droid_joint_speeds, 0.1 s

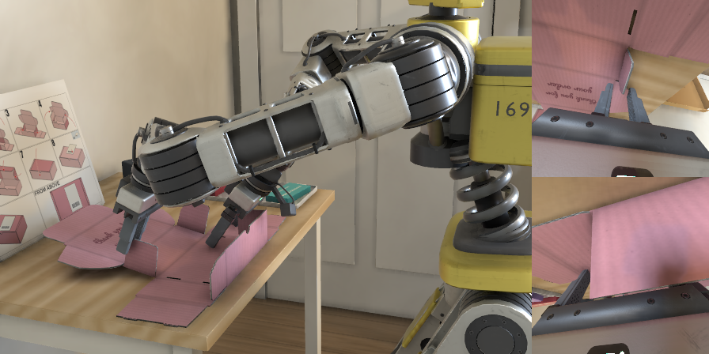R joints 85 29 -123 111 32 -64 107, 459 -108 18, 57 1 -82, -1 100 0, 110. L joints 70 27 -85 88 51 -75 65, 547 104 65, 40 1 -92, -2 100 1, 26. Torso joints 384. Base. Camera -73 1049 510, 34 -90 -29, -94 -35 -3

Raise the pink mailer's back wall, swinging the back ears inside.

[0.00, 0.00, 0.00, 0.01, 0.00, -0.01, 0.00, 0.00, 0.08, -0.22, 0.10, -0.56, 0.40, -0.19, -0.42, 0.76, 0.000, 0.000, 0.000, 0.00]
